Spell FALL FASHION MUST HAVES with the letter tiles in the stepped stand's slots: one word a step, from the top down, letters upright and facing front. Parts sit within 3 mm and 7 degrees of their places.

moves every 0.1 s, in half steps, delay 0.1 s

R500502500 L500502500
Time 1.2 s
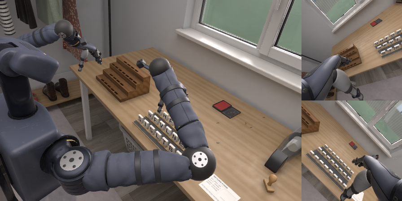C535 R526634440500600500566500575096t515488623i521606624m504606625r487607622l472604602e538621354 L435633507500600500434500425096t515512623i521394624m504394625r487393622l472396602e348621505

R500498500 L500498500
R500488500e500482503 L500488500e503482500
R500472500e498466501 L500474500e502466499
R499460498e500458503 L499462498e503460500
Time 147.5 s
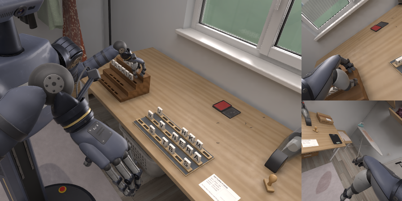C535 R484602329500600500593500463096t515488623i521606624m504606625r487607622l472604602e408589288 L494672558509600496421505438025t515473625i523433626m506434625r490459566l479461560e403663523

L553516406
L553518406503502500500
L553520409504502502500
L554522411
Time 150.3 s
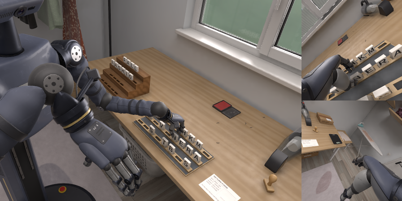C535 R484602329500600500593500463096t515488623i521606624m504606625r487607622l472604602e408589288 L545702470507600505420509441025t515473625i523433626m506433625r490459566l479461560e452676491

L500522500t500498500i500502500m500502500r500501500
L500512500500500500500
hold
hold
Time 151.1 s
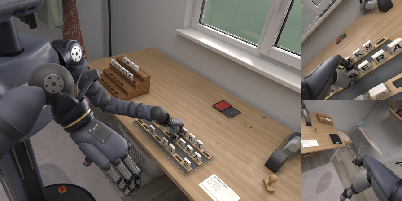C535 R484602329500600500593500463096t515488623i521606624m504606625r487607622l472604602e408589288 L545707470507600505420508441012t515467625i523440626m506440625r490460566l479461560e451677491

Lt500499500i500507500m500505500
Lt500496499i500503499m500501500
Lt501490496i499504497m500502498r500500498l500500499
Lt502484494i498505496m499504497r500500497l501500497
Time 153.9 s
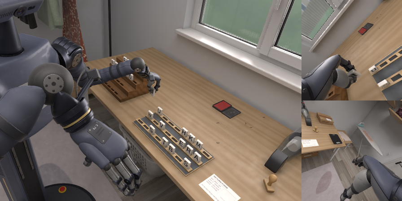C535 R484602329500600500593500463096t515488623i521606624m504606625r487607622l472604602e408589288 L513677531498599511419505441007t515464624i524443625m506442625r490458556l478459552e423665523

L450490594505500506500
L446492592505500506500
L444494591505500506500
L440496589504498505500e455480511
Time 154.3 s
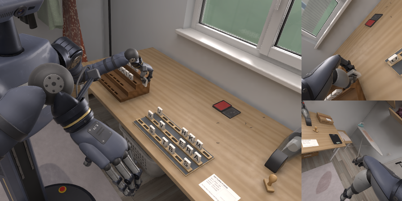C535 R484602329500600500593500463096t515488623i521606624m504606625r487607622l472604602e408589288 L501675552493599514419503441007t515464624i524443625m506442625r490458556l478459552e413662526

L439500584505498503500
L448506572
L458512557501500502500
L472518538
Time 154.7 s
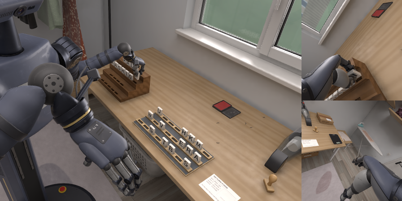C535 R484602329500600500593500463096t515488623i521606624m504606625r487607622l472604602e408589288 L490675569491598516419503441007t515464624i524443625m506442625r490458556l478459552e403659527

L483522521
L493520508
L498516501
hold
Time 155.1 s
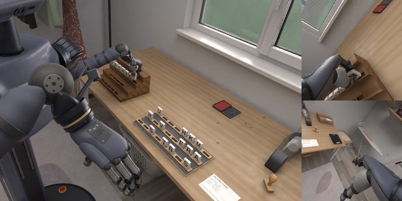C535 R484602329500600500593500463096t515488623i521606624m504606625r487607622l472604602e408589288 L486678573491598516419502441007t515464624i524443625m506442625r490458556l478459552e400659526

Lm500507496r500499499l500499499
hold
hold
hold
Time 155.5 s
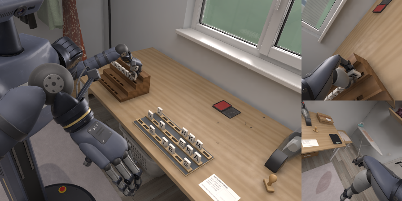C535 R484602329500600500593500463096t515488623i521606624m504606625r487607622l472604602e408589288 L486679573491598516419502441007t515465624i524443625m506442624r490457556l478458551e400659526

hold
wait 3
L506516501503496500500
L508526501506494501500
L507526502503496500500
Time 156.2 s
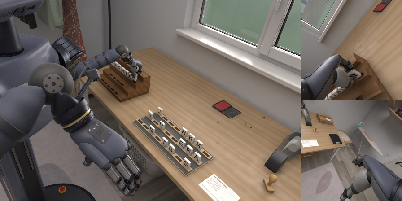C535 R484602329500600500593500463096t515488623i521606624m504606625r487607622l472604602e408589288 L487681573490598518421503439007t515465624i524443625m506442624r490457555l478458551e400660525

L504520502
L501516502
L501512502
L503510500
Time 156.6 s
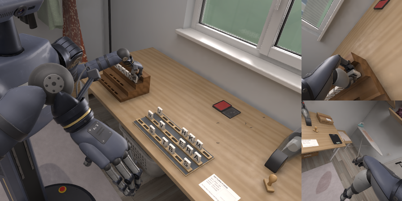C535 R484602329500600500593500463096t515488623i521606624m504606625r487607622l472604602e408589288 L488684574490598518421503439007t515465624i524443625m506442624r490457555l478458551e401661524

L502508499
L498510501497500497500
L497510503492500493500
L494512505487500490500
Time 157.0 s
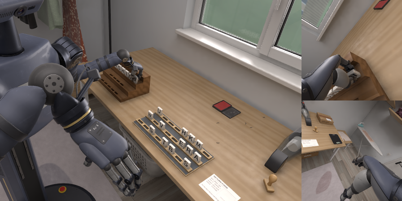C535 R484602329500600500593500463096t515488623i521606624m504606625r487607622l472604602e408589288 L488686574491598517421504438007t515465624i524443625m506442624r490457555l478458551e401662524

L493514508482500487500
L493516508483500488500
L497512505487500490500t503486495m499506498
hold
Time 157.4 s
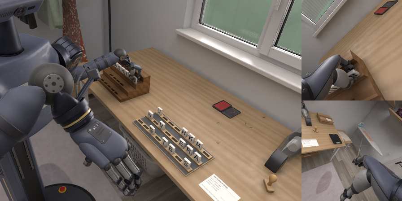C535 R484602329500600500593500463096t515488623i521606624m504606625r487607622l472604602e408589288 L487689575500600505421503438007t515465624i524443625m506442624r490457555l478458551e400663522

hold
L500504500
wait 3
Lt501493498i499504499m500503499
Lt500501500i500501500m500501500
Lt500501500i500498500m500498500
Lt500502500i500497500m500497500
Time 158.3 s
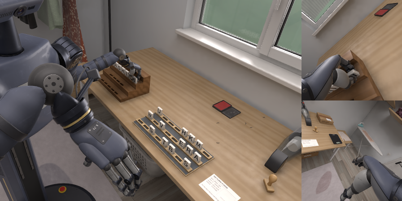C535 R484602329500600500593500463096t515488623i521606624m504606625r487607622l472604602e408589288 L487689575501600503422503438009t515466624i524442626m506442625r490457555l478458551e400663521

Lt500503500i500496500m500496500
Lt500503500m500496500
Li500498500m500496500
hold
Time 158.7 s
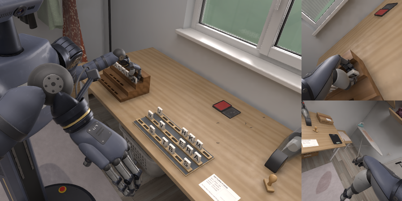C535 R484602329500600500593500463096t515488623i521606624m504606625r487607622l472604602e408589288 L487689575501600503422503438015t515469624i524438626m506440624r490457555l478458551e400663521

Lm500495501
hold
L503494503t500502500i500497500m500492502r500500503l500502503
L503480503m500491502r500501504l500501503
L504460499m500491502r500502507l501503504
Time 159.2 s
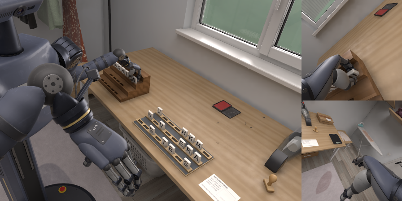C535 R484602329500600500593500463096t515488623i521606624m504606625r487607622l472604602e408589288 L487689575501600503422503438018t515470624i524437626m506438624r490458556l478458551e400663521

L505442493r500501504l501501505
L511444476m500501500l500500503
L522458451m500504499r500500502l500500503
L535478428t500502500i500498500
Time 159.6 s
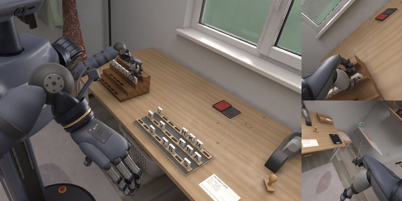C535 R484602329500600500593500463096t515488623i521606624m504606625r487607622l472604602e408589288 L488678573501600503422503438024t515471624i524435626m506429626r490459562l478460557e401661525

L547494414r500500502
L553504409i500499500r500500502l501500501e528508500
L556508409l501500501e535508502
L560512411500502497500e546510499
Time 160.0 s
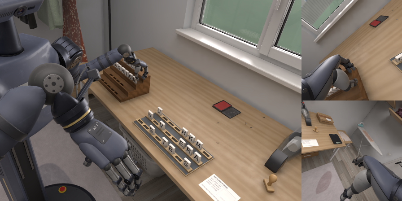C535 R484602329500600500593500463096t515488623i521606624m504606625r487607622l472604602e408589288 L497675555501600504422503438025t515473624i524433626m506433625r490459564l478461559e406663524

L564514413r500501501e553510499
L565514415
L566516416
L567516418500502497500
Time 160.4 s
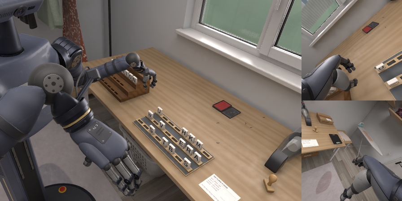C535 R484602329500600500593500463096t515488623i521606624m504606625r487607622l472604602e408589288 L511677536502600504421504439025t515473624i524433626m506433625r490460566l479461559e417665523

L569516419
L569516419
L567518418
L567516418500502497500
